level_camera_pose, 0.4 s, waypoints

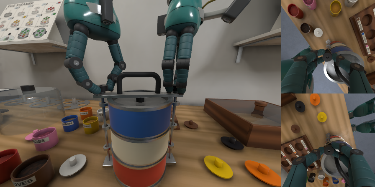R 77 31 198, 0 100 -1, -46 -1 -89, 16, tips 0 -17 145, 12 17 146, -12 16 146. L -79 30 190, -2 100 0, 67 1 75, 16, tips 0 17 145, 12 -15 146, -12 -17 146. Base. Head 9 14. Camera 230, 0 25 97, 100 0 0
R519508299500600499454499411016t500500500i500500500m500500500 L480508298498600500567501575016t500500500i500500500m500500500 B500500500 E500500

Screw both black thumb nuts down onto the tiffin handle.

R519508299501600499439500421001t500509496i500494498m500491497 L481508298499600500579501561001t500490496i500508497m500507497
